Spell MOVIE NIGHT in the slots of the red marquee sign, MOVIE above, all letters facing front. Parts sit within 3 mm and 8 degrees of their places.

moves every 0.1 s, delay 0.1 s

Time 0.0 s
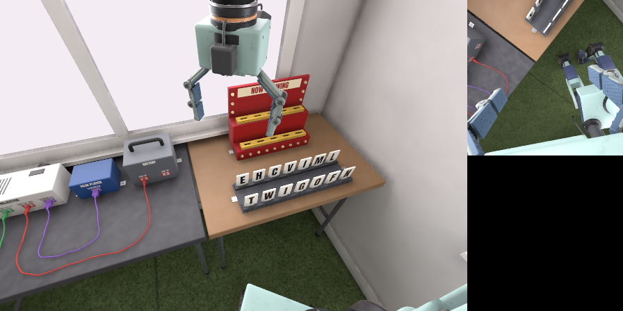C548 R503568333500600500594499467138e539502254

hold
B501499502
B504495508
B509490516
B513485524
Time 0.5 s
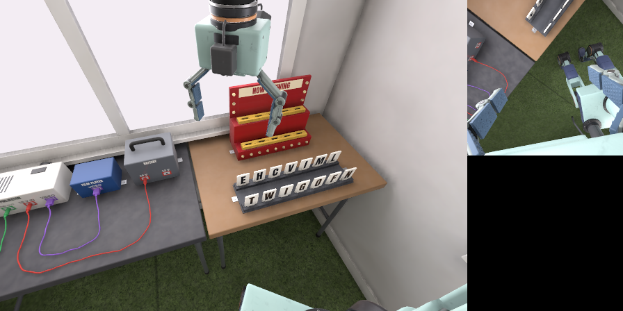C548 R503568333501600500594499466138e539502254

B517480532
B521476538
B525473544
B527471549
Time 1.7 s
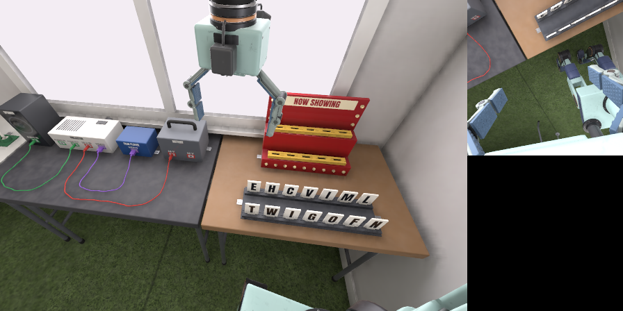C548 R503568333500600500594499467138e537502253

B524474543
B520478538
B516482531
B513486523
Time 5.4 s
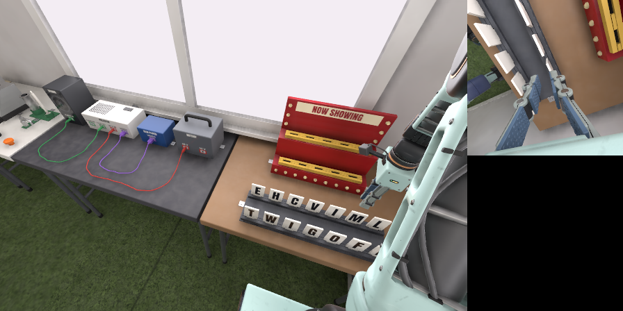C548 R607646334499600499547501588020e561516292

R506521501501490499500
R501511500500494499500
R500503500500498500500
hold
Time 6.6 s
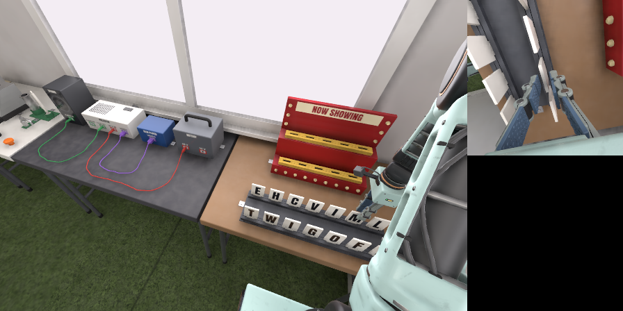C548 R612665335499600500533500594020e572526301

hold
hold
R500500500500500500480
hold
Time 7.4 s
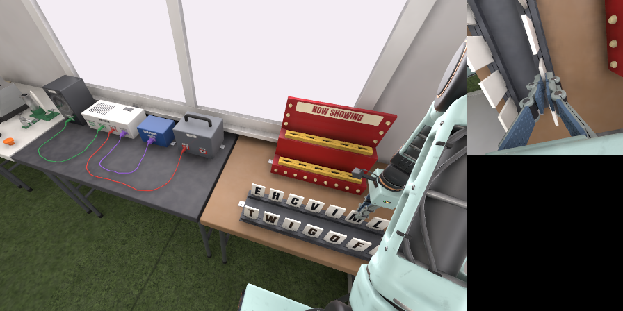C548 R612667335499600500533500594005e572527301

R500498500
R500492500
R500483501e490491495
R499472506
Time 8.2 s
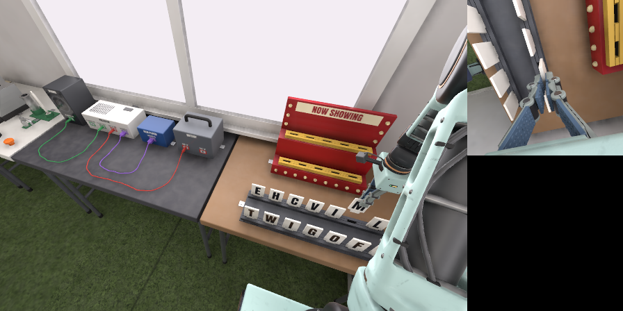C547 R610651341500600500533500594004e565521297

R474472539
R472474538
R470475539501500500500
R469477539
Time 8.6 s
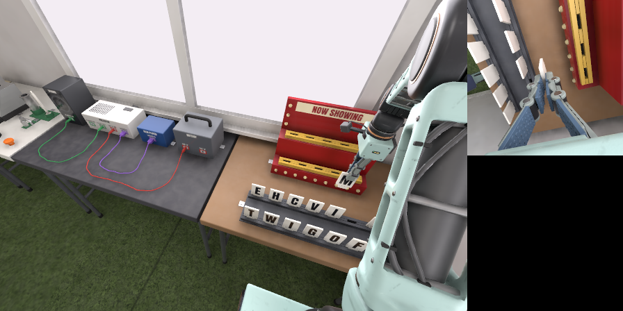C548 R599638358500600499533501594004e557520299

R469478539e484507512
R468479540
R468481540
R469481541
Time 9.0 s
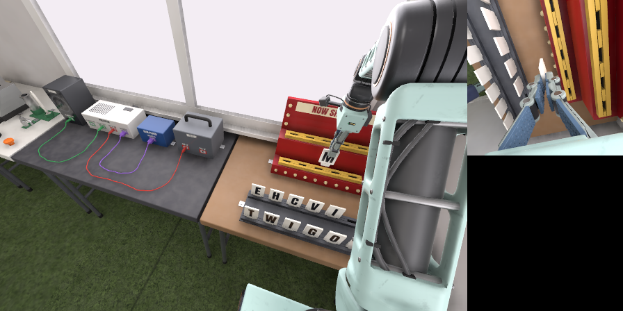C548 R586628375500600499533500594004e550523304

R469483542
R470485544
R473488544
R479494543
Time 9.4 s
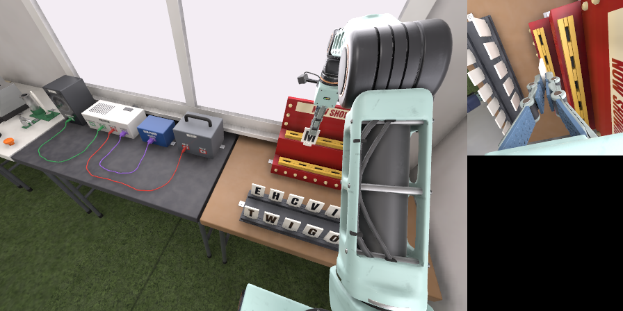C548 R572620394500600499533501594004e547531313

R486501541
R495507531
R500510519
R502505508
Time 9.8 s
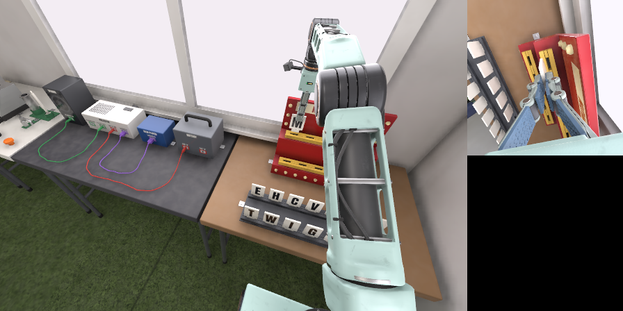C548 R566620411501600499534501594004e548549325

R501501503
hold
hold
hold
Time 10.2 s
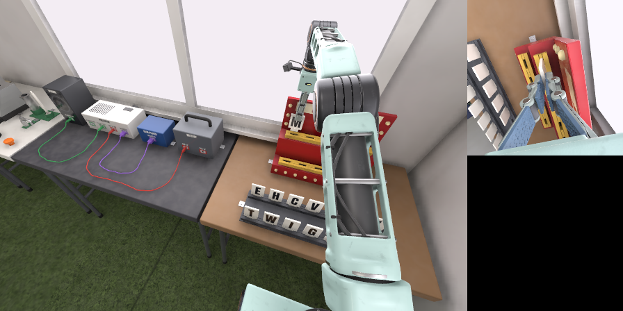C548 R566621413500600500534500594004e549552327

R501502499
R501505499
R501506499
R501506499
R501505500
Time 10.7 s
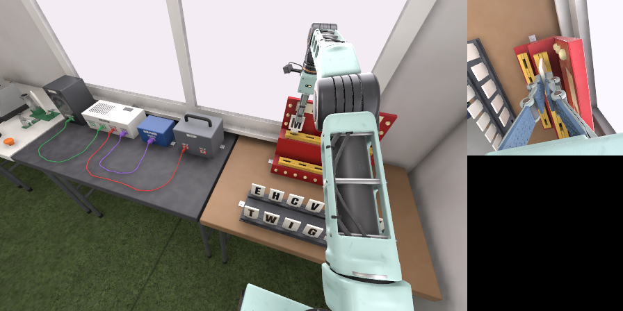C548 R567623413500600500534500594004e549552327

R500505500
R500506500
R500506500
R500505500
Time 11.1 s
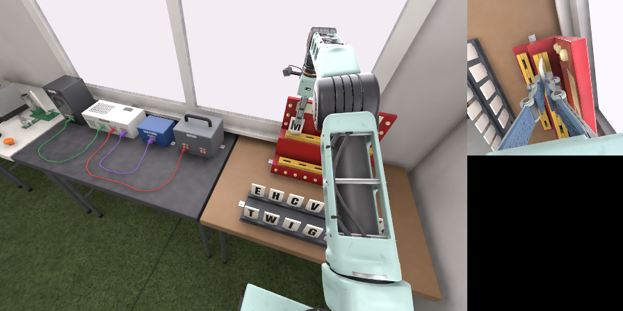C548 R567625413500600500534500594004e549552327

R500506501
R500506501
R500505501
R500503501
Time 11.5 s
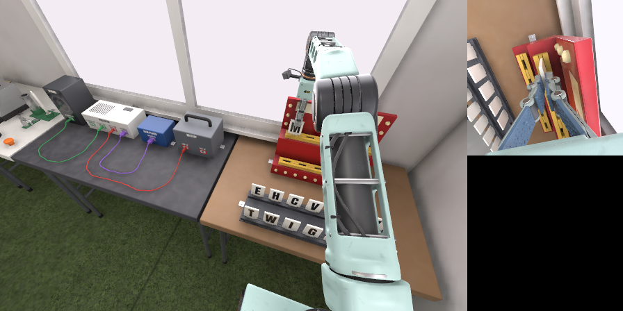C548 R567628413500600499533501594004e549553327

hold
hold
R500501501
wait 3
R500500500500500500500
hold
hold
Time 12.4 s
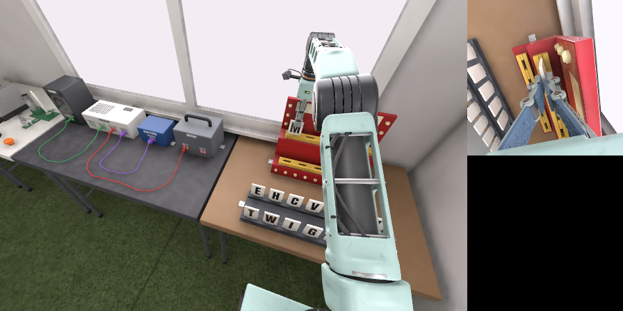C548 R567628412500600499533501594004e549552327

hold
R500500500500500500514
hold
hold
hold
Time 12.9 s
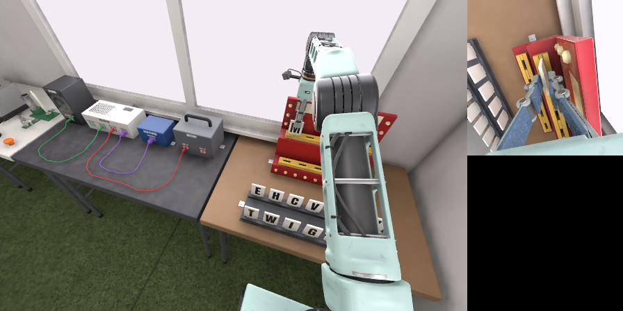C548 R567628412500600499533500594019e549552327

R500499500
R500493501
R500486500
R502478494
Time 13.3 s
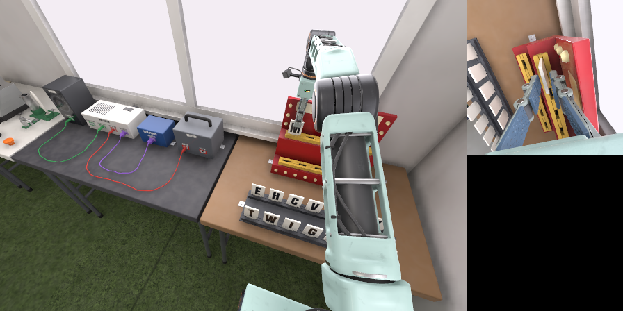C548 R567626413500600499533501594020e549552327

R503474486
R507484472
R509498460
R511507453500500500500
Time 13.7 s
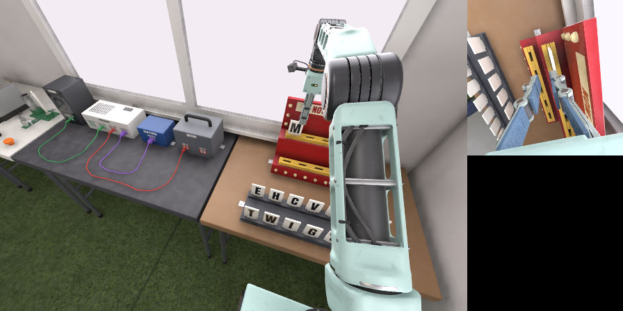C548 R569619404500600500533500594020e548542321

R511511451
R511515451
R511516451
R511517451
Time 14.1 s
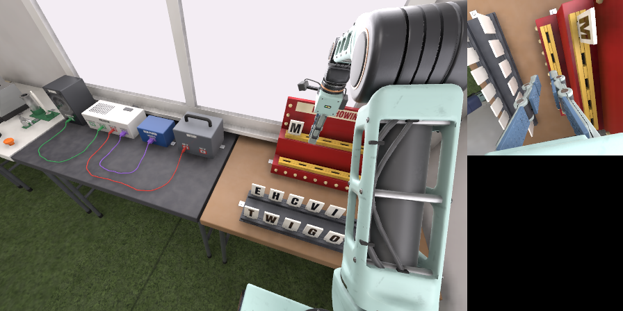C548 R573624383500600501533499594020e547524306

R511518451e500482476
R510519452e500485478
R510519453e502487480
R511520452
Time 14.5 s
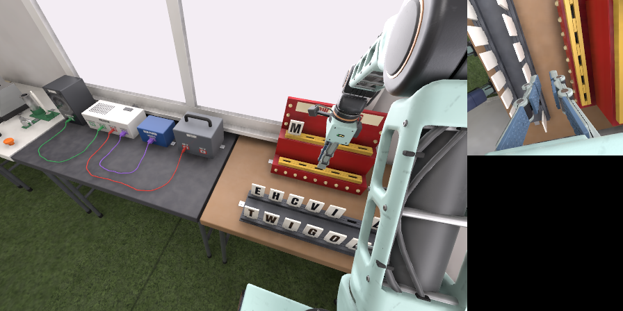C548 R578632361500600501533499594020e548516295

R511520454
R511521454
R510522454
R510524455
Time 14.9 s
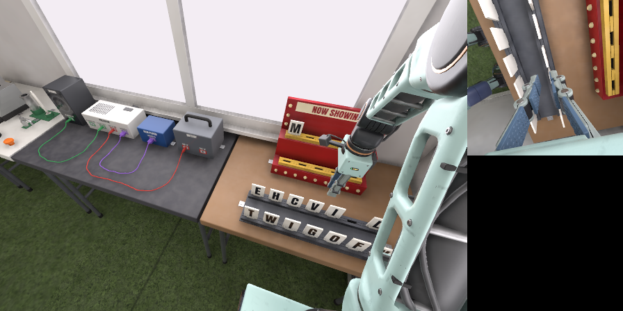C548 R582642340500600500533500594020e550511286

R510525457
R509525461
R507525467
R505522477
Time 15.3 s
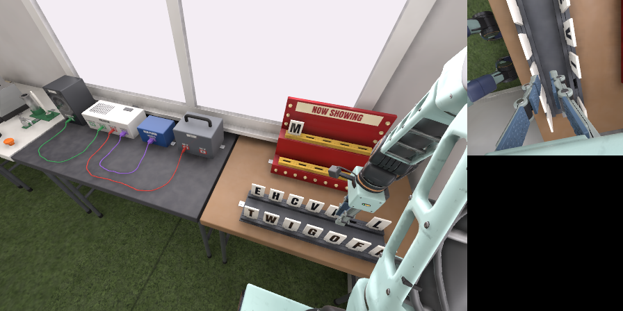C548 R586653322500600501533500594020e554510283

R503517487
R501510494
hold
R500500500
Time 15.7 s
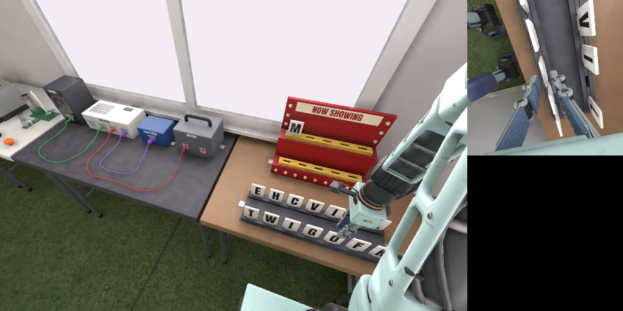C548 R587659317500600500533500594020e558512286

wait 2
R500503500
R500508499
R500513499
R500516499
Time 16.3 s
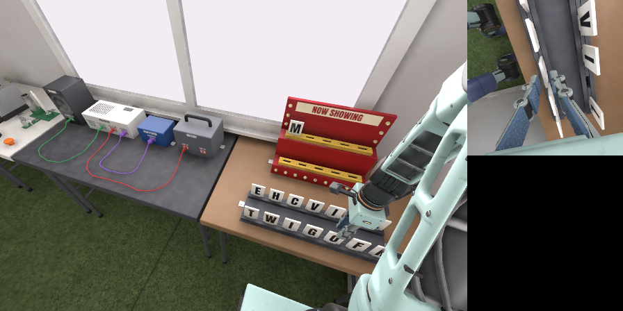C548 R587660317500600500533500594020e559513287

R500515500
R500511500e503507510
R500506500
hold
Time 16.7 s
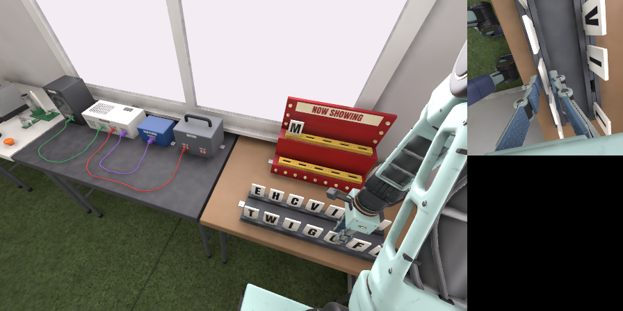C548 R587667317500600500533500594020e562516292

hold
R500499500500500500480
hold
R500500500
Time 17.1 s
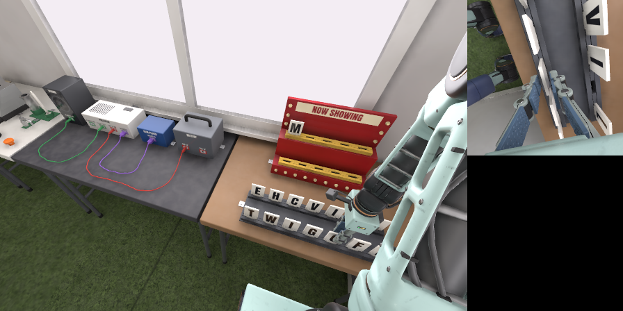C548 R587667317500600500533500594020e562517293

hold
hold
hold
hold
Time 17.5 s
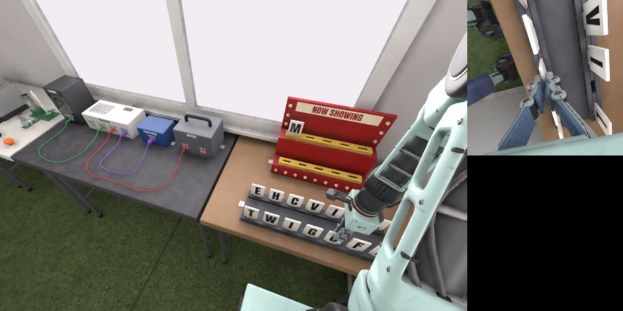C548 R587667317500600500533500594005e562517293

R500494500
R500486500
R500476501
R500467504
